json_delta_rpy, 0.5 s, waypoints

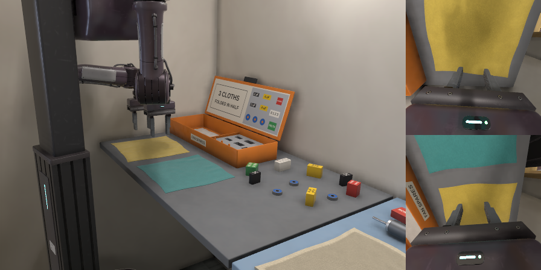R 292 75 888, -1 0 -100, -98 21 0, 50. L 316 245 873, 0 0 -100, -98 21 1, 48. Base. Camera -460 -1049 1278, 63 73 -29, 76 -65 1

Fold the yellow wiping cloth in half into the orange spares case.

{"right": {"position": {"x": -15.8, "y": 6.0, "z": -70.1}, "rotation": {"roll": 0.0, "pitch": -0.6, "yaw": -1.0}, "grip": 0.43}, "left": {"position": {"x": -1.4, "y": 1.2, "z": -54.4}, "rotation": {"roll": -0.2, "pitch": -0.5, "yaw": -1.7}}, "base": {"forward": -0.1, "left": -0.2, "turn_left": 0.0}}
